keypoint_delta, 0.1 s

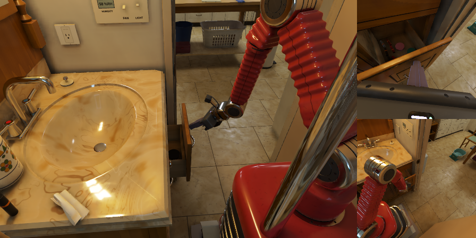R 61 709 795, -59 72 37, 52 -1 86, 0. Camera 1440, 0 64 77, 100 1 0

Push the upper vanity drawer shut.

R451500497498498498497499498
